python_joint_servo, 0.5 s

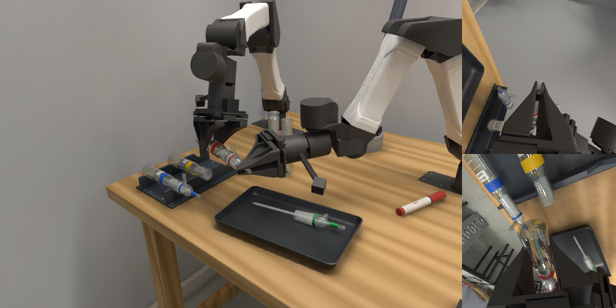R joints 29 32 65 62 89 -55, 493 -102 118, 30 19 -93, -95 14 -28, 28. L joints 37 25 131 -63 102 -90, 519 50 132, 90 -43 -6, 5 -3 100, 7. Camera 898 499 436, -56 -72 -42, -77 64 -6
right.servo_j([0.498, 0.562, 1.140, 1.076, 1.553, -0.954])
right.gripper.move(0.028)
left.servo_j([0.647, 0.435, 2.288, -1.095, 1.772, -1.565])
left.gripper.move(0.007)

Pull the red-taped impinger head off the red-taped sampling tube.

right.servo_j([0.484, 0.527, 1.227, 1.006, 1.506, -0.962])
right.gripper.move(0.018)
left.servo_j([0.618, 0.417, 2.322, -1.105, 1.664, -1.578])
left.gripper.move(0.000)
